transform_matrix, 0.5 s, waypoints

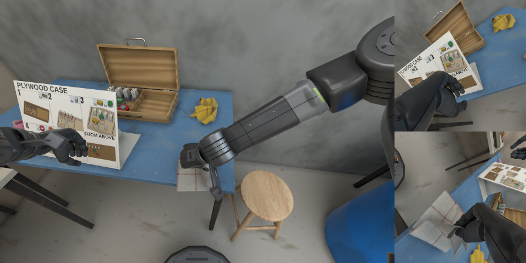R 417 -5 77, 45 -29 -84, 8 96 -28, 0, tips 13 40 125, 24 48 125, 3 50 125, -10 43 56, -22 42 51. L 372 344 177, 0 0 -100, -100 -8 0, 17, tips 15 -31 124, 21 -63 125, 4 -63 125, -13 -63 122, -28 -65 109. Base. Head 0 42. Camera 113 2 560, 69 0 -72, 0 -100 0
right matrix: -0.887 0.081 0.454 0.417 -0.061 0.956 -0.288 -0.005 -0.457 -0.283 -0.843 0.077; gripper: 0.000; thumb: 0.013 0.040 0.125; index: 0.024 0.048 0.125; middle: 0.003 0.050 0.125; ring: -0.010 0.043 0.056; little: -0.022 0.042 0.051
left matrix: 0.085 -0.996 0.003 0.372 -0.996 -0.085 -0.005 0.344 0.005 -0.002 -1.000 0.177; gripper: 0.017; thumb: 0.015 -0.031 0.124; index: 0.021 -0.063 0.125; middle: 0.004 -0.063 0.125; ring: -0.013 -0.063 0.122; little: -0.028 -0.065 0.109
base: 0.000 0.000 0.000
head: -0.001 0.732

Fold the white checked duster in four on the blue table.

right matrix: -0.887 0.080 0.454 0.419 -0.061 0.956 -0.288 -0.006 -0.457 -0.283 -0.843 0.077; thumb: 0.018 0.066 0.114; index: 0.020 0.036 0.120; middle: 0.005 0.039 0.120; little: -0.021 0.041 0.051
left matrix: 0.085 -0.996 0.003 0.373 -0.996 -0.085 -0.005 0.342 0.005 -0.002 -1.000 0.177; gripper: 0.018; thumb: 0.015 -0.030 0.125; middle: 0.004 -0.063 0.126; ring: -0.013 -0.062 0.122
head: -0.002 0.733
